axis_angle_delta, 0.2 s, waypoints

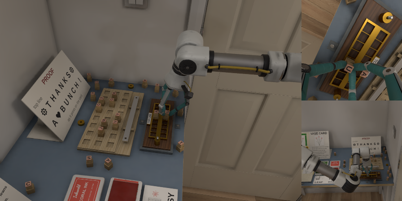R 504 -501 59, 19 -1 -98, 92 36 17, 9, tips 0 -18 199, 5 4 200, -6 5 200. Base. Camera 234 145 691, 35 -68 -64, -87 -49 5

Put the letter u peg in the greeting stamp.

position: 0.2 -0.1 -0.3; rotation: 0.36 0.93 0.00 5.7; gripper: 0.0; thumb: 0.0 1.2 -0.3; index: -0.5 -0.7 -0.2; middle: 0.6 -1.0 -0.4
base: 0.0 0.0 0.0
